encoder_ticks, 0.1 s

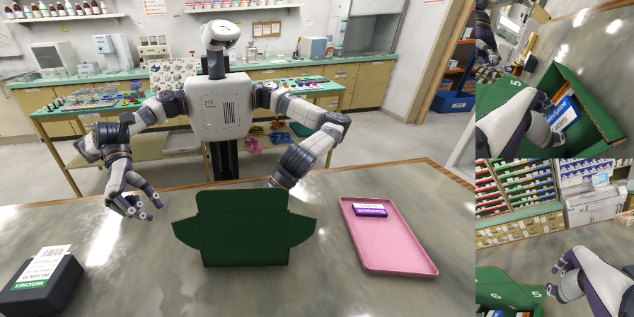R joints 71 49 -51 100 60 -61 84, 673 -182 226, 29 69 -67, 92 -38 0, 11, tips 15 28 124, 15 65 125, 6 44 75, -10 40 66, -21 39 59. L joints 80 33 -77 81 100 -60 -61, 634 66 72, 34 -4 -94, 12 99 0, 29, tips 15 -16 124, 15 -76 125, 6 -45 62, -11 -42 56, -22 -42 51. Torso joints 575. Base. Camera 1041 -15 569, -84 7 -53, 12 99 -5
2855,2609,1464,3183,2726,1351,3008,11,15,28,124,15,65,125,6,44,75,-10,40,66,-21,39,59,2958,2424,1175,2972,3184,1370,1354,29,15,-16,124,15,-76,125,6,-45,62,-11,-42,56,-22,-42,51,575,0,0,2048

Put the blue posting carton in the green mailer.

2859,2608,1464,3182,2728,1347,3007,11,15,28,125,15,65,125,6,44,75,-10,40,66,-20,39,59,2931,2422,1152,2962,3180,1410,1329,14,15,-28,122,16,-64,123,6,-45,63,-11,-43,56,-21,-41,52,572,0,0,2048
